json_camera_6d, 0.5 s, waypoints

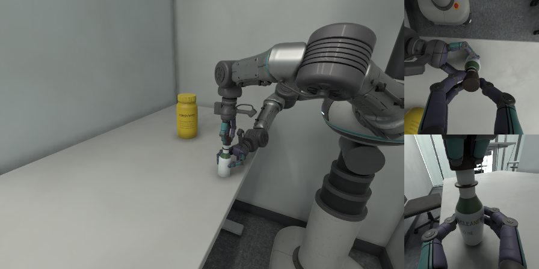R 64 80 568, -69 40 -60, -72 -28 64, 26, tips 0 -20 96, 8 17 96, -8 17 96. L 67 13 540, -1 92 39, -47 34 -82, 13, tips 0 13 96, 8 -12 97, -8 -11 97. Camera 336, 2 -92 -39
{"right": {"position": [0.064, 0.080, 0.568], "rotation": [-0.081, -0.874, -0.480, -0.717, -0.284, 0.637], "gripper": 0.026, "thumb": [0.000, -0.020, 0.096], "index": [0.008, 0.017, 0.096], "middle": [-0.008, 0.017, 0.096]}, "left": {"position": [0.067, 0.013, 0.540], "rotation": [0.882, 0.195, -0.428, -0.470, 0.338, -0.815], "gripper": 0.013, "thumb": [0.000, 0.013, 0.096], "index": [0.008, -0.012, 0.097], "middle": [-0.008, -0.011, 0.097]}}

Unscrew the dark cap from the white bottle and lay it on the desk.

{"right": {"position": [0.064, 0.080, 0.568], "rotation": [-0.081, -0.874, -0.479, -0.717, -0.283, 0.638], "gripper": 0.011, "thumb": [0.000, 0.013, 0.076], "index": [0.008, -0.010, 0.082], "middle": [-0.008, -0.010, 0.083]}, "left": {"position": [0.057, 0.020, 0.496], "rotation": [0.883, 0.194, -0.428, -0.470, 0.338, -0.815], "gripper": 0.000, "thumb": [0.000, -0.009, 0.085], "index": [0.008, 0.005, 0.089], "middle": [-0.008, 0.007, 0.089]}}
